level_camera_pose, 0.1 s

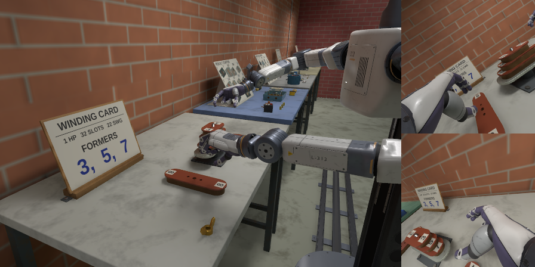R 114 277 1221, -32 57 -76, -92 0 39, 83, tips 15 -2 124, 23 95 126, 6 96 125, -10 40 66, -21 40 59. L 31 331 744, -44 79 42, 66 60 -45, 38, tips 15 -20 125, 23 -74 125, 7 -74 125, -10 -40 66, -22 -39 60. Base. Camera 449, 0 33 94, 100 0 0
R529569555468557424408500539083t500500500i500500500m500500500r500500500l500500500 L508583436456579542566560455038t500500500i500500500m500500500r500500500l500500500 B500500500

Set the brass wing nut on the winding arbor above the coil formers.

Ri500501500 L507586421459585532569552450039t500501500r500500501
